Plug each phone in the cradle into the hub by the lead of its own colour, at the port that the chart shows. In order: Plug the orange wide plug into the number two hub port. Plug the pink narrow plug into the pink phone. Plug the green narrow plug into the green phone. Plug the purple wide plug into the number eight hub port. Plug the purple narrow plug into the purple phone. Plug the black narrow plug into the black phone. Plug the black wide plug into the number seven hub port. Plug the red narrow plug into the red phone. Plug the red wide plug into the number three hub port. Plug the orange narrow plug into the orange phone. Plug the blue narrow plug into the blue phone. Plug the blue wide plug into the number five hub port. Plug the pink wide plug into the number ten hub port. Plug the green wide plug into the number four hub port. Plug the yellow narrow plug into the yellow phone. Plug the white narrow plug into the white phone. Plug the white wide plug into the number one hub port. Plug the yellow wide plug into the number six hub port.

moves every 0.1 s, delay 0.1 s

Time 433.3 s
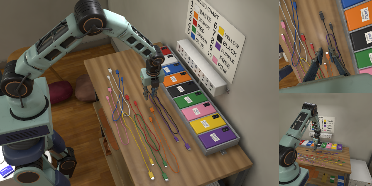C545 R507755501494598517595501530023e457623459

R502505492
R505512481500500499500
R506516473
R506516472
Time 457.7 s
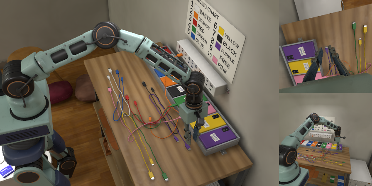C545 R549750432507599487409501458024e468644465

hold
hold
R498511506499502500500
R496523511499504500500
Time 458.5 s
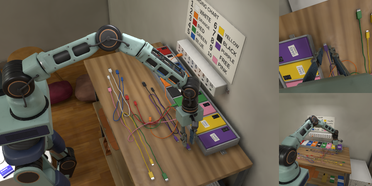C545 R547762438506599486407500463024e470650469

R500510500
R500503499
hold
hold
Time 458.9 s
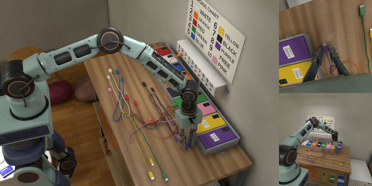C545 R547766438505599486407500464024e470652469

hold
R500500500500500500476
hold
hold
hold
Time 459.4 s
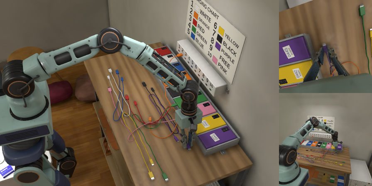C545 R547766438506599486407500464015e470652469

hold
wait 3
R500489500e498496504
R500477500500499500500
R500465500500493500500
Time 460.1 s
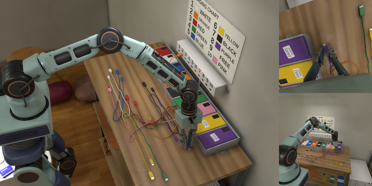C545 R547765438506599486407500464015e470652470

R500458500499487500500
R500450502499481500500
R500445507499475500500
R500448519500470501500
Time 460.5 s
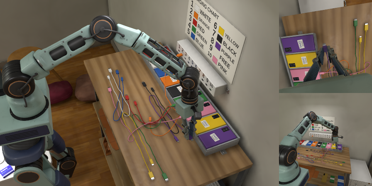C545 R547746438509599487415501447015e465639470

R500455533500467501500
R500467546499465500500
R500477554499464499500
R501482559500464499500
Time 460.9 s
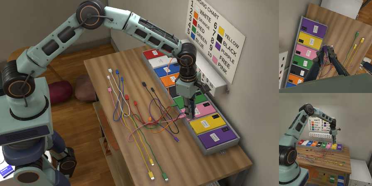C545 R547728449514599491444501417015e456625469

R500483557501465500500
R500484558501467500500
R501487556500470500500
R506500549500474500500
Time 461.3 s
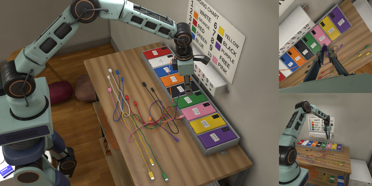C545 R547720474518598500495501400015e452621472

R511515536501480500500
R517521522501486500500
R520518512501492499500
R518511507501496499500
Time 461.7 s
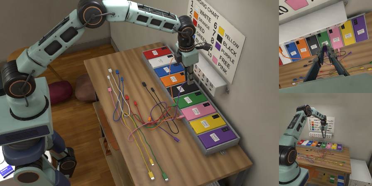C545 R552723494516598506533500406015e457629475

R515505506
R509501503
hold
hold
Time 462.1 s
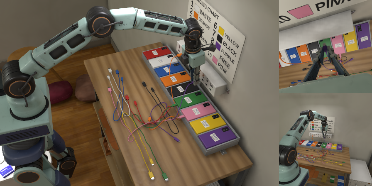C545 R558726496516598507537501407015e462637474

hold
R505500503
R509500504
R510501504
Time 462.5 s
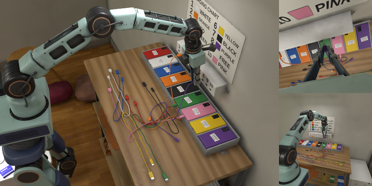C545 R559726497517598508536501407015e463638474

R508500503
R506500503
R507500503
hold
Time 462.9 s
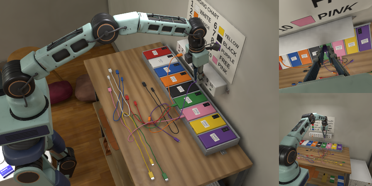C545 R562726498516598507536501407015e466644474

hold
hold
R507500503
R510500504
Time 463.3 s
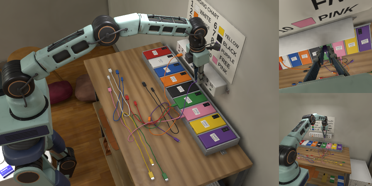C545 R562726498516598507536501407015e466645474

R509500504501500498500
hold
R502500501
R499500499
